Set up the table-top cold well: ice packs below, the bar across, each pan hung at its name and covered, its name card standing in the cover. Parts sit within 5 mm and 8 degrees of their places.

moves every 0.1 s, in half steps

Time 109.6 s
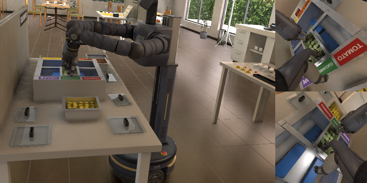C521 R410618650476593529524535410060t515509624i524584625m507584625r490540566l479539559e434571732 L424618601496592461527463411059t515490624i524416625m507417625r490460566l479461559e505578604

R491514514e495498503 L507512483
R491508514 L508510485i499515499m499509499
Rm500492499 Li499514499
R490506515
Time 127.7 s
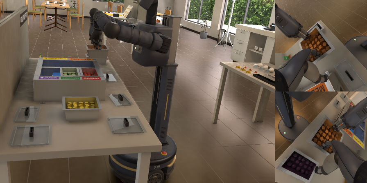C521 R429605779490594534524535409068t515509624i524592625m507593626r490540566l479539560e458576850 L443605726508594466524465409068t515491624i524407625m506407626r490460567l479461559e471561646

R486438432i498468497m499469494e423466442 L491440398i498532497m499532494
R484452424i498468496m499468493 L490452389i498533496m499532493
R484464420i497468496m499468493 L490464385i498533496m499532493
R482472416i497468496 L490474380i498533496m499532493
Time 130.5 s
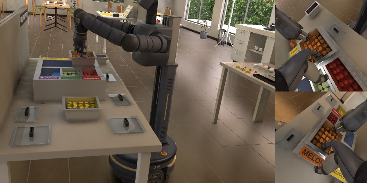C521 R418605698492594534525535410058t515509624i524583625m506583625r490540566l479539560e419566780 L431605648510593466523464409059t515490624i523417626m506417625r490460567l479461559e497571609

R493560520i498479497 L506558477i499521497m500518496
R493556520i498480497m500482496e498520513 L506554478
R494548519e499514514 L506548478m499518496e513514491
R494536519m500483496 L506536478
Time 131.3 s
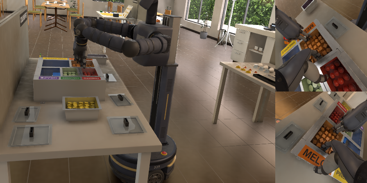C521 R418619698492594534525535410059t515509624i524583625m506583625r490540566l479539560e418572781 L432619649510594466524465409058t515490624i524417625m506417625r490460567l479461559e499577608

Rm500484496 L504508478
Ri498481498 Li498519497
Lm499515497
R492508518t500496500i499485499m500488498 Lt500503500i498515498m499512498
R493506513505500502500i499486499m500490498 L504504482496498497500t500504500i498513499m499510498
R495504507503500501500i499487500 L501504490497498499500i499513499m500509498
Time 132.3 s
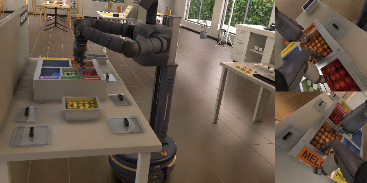C521 R419620696492594533526534409057t515506624i523577626m506578624r490540566l479539560e418573780 L431620650510594467523465409057t515494624i522422625m506422624r490460567l479461559e498578608

R502482492i500499499m500502500 L498480508i500502500m500499500
R501464497i500503500m500508501 L499462503i501498501m500492501
R502446499i501509500m500509501 L501446502i501492501m500491501
R502438499i501510500m500507501 L501438502i501490500
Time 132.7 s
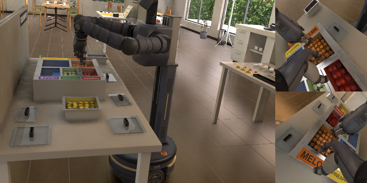C521 R419611695492594533526534409064t515505624i523582626m506586625r490540566l479539560e419570778 L431611651510594467524465409063t515494624i523418626m506414625r490460567l479461559e497574609

R500448500i501508500 L501448502i500492499m500496500
R500464500e504476495 L500464500e497476504
R500482500 L500484500i500498500
hold
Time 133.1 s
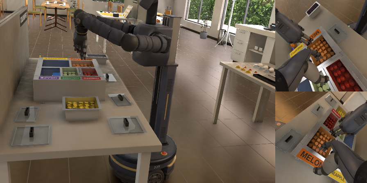C521 R419605695492594533526534410067t515505624i524588626m506588626r490540566l479539560e419565778 L431604651510594467524465409068t515495624i523412625m506411625r490460567l479461559e497570610

L500500500
hold
B500500499
B500500495
B500500487
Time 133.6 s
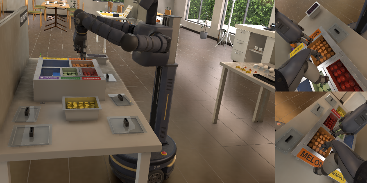C521 R419605696492594533525534409067t515505624i524588626m506588626r490540566l479539560e420565778 L431604651510594466523465409068t515495624i523412625m506411625r490460567l479461559e496570610

R501500502 B500500477
L499500503 B500500467
B500500458
R499500503 L499500503 B500500450
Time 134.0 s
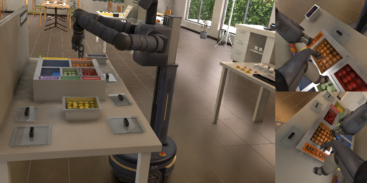C521 R416605707495594534517534408067t515505624i524588626m506588626r490540566l479539560e424565789 L423604661506594466515465407068t515495624i523412625m506411625r490460567l479461559e485570615

R499500503 L499500503 B500500443
B500500437
B499500431
R501500502 B499500426
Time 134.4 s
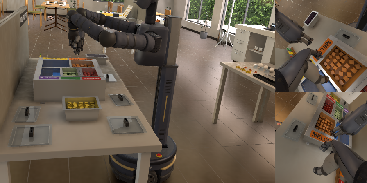C521 R413605730501594534499534406067t515505624i524588626m506588626r490540566l479539560e436565809 L412605684500594465498465406068t515495624i523412625m506411625r490460567l479461559e464570627

R502498504500502500500 L501498502 B500500422
B500500420
B500500418
B500500418
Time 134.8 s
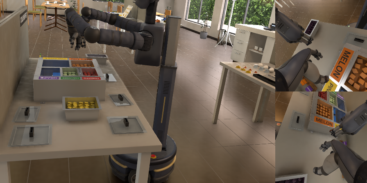C521 R415605761510594533476534409067t515505624i524588626m506588626r490540566l479539560e457565832 L404604716492594466475465410068t515495624i523412625m506411625r490460567l479461559e440570648

R502500499l500500499 B500500419
B499500421
B499500423
B500500427
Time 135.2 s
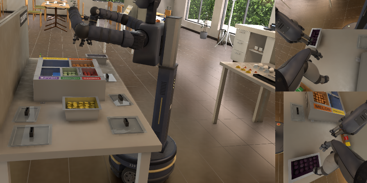C521 R425605789517594530456534417068t515505624i524588626m506588626r490540566l478539559e483565849 L403604749484594469455465418068t515495624i523412625m506411625r490460567l479461559e423570674

B500500433
B500500440
B500500446
R501498497 B500500454
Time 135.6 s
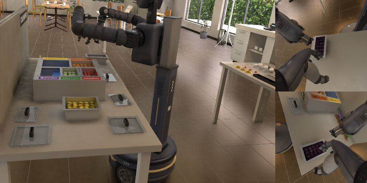C521 R438605810522594526441534427068t515505624i524588626m506588626r490540566l478539559e505565857 L408604774479594472440465428068t515495624i523412625m506411625r490460567l479461559e414570697

B500500462
L499500498 B500500472
R498500496 L498500496 B500500481
B500500490
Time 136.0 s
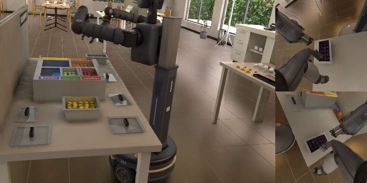C521 R445605819524594524435534432068t515505624i524588626m506588626r490540566l478539559e516565860 L412604786476594474434465434068t515495624i523412625m506411625r490460567l479461559e411570708

R498500496502498499500 L500500496
hold
R500500500500500500500
hold
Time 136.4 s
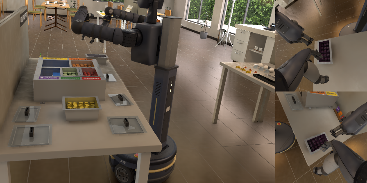C521 R445605819525594524435535433068t515505624i524588626m506588626r490540566l478539559e516565860 L412604786476594475434465434068t515495624i523412625m506411625r490460567l479461559e410570709

R500498500
hold
hold
R500500500
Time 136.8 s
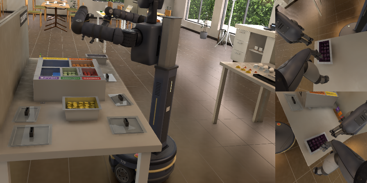C521 R445605819525594524435534433068t515505624i524588626m506588626r490540566l478539559e516565860 L412604786476594475434465434068t515495624i523412625m506411625r490460567l479461559e410570709

hold
Rt500501500m500499500 Lt500499500m500501500
R503504496500506500500t500504500i500497500m500497500 L499504503500506500500t500497500i500501500r500500499
R507510487500514500500 L497510506500514500500t501488500i500506500m500506500r500500498l500500499
R514520479502526499500i500499500 L493520513499526503500t500496500i500502500m500502500r500500499l500500501
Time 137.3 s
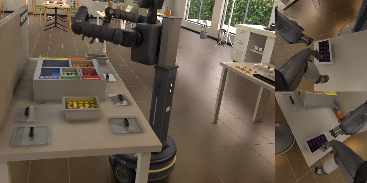C521 R446606817526594523431534436063t515508624i524586626m506585626r490540566l478539559e516565860 L412605786475594476431465437062t515491625i523414625m506413625r490460566l479461559e411571710

R520530469504538498500t500511500i499496500m500494499r500500498l501500499 L488532520499538503500t500488499i500507500m500507499r500500498l500500499
R523542463502546499500t500503500i500499500m500498500r500500499l501500500 L486544524499546503500t499504500i501500500m501500500r500500501l500500501
R525554462501550497500t500509499i500495499m500495499r500500498l500500499 L484554525499550503500i500499500
R520562466501546497500t500495500i500501500m500503500r500500501l500500501 L486562521499544503500i500498500
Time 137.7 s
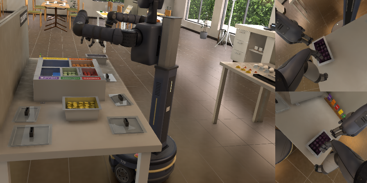C521 R450614810533593515415537461052t515515624i524583626m506582625r490540565l479539559e518566861 L409614792467593485415463462057t515488625i524416625m507416625r490460566l478461559e411575717

R515564474502534499500e496514500 L491566514501532502500e505524518
R510556485502520499500e495512498 L495556507501518502500
R505540493 L496540502
R501524497 L500522500
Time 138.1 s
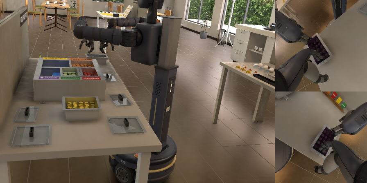C521 R453626806536593510410538476059t515510625i523584626m506584625r490540566l479539560e517569861 L407626794464593490410463476060t514491625i524416625m507415625r490460566l478461560e412580720

hold
hold
hold
hold
R501500502 L500500500
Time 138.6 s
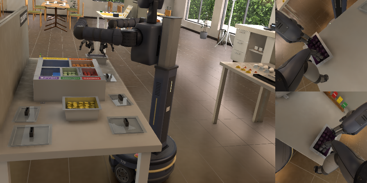C521 R453627806536593510410538476060t515510625i523584626m506584625r490540566l479539560e517570861 L407627794464593490410462476060t514491625i524416625m507415625r490460566l478461560e412580720

R501506502 L500506500
R501514502498500501500 L503516501
R500524500 L503526501
R500530500 L500530500
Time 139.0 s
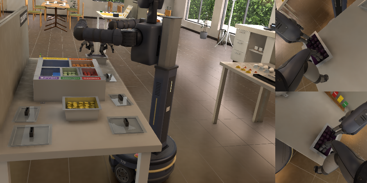C521 R453631806536593509410537476060t515510625i523584626m506584625r490540566l479539560e517572861 L408631794464593490411462476060t514491625i524416625m507415625r490460566l478461560e412582719

R500528500 L500526500
R502520499 L500520500
hold
R500502500
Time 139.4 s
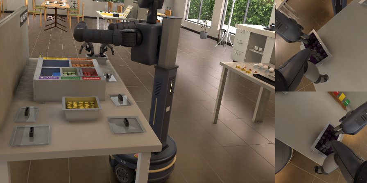C521 R453634806536593509410537476060t515510625i523584626m506584625r490540566l479539560e517574861 L408634794464593490410462476060t514491625i524416625m507415625r490460566l478461560e412584719

hold
R500500500 L500500500
R503500501 L499500498
R510500501 L492500498
R518500504 L484500495
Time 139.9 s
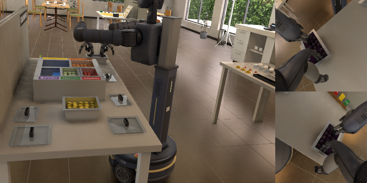C521 R454635806536593509410537476060t515510625i523584626m506584625r490540566l479539560e518574862 L406635794464593490410462476060t514491625i524416625m507415625r490460566l478461560e412584719

R522500506 L478500494
R522500506i501499499 L478500494
R521502505m500496500 L480500493m499503500
R519502506i500492500m500492500 L481500494i500506500m499506500
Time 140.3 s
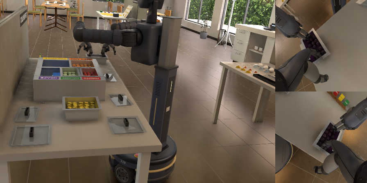C521 R457634807534594509410535476069t515509625i524593624m506593625r490540566l479539560e521574864 L404634793465593491410464476068t514491625i524408625m507408625r490460566l478461560e412584719

R514500504i500489500m500489500 L484498495i500509500m499509500
R511494503i499486501m500486500 L486492494i499512501m499512500
R510476501i499484501m500484500 L486474494i499514501m499515500
R512458501i499482500m500483499e504468498 L487454493i499516500m499517499
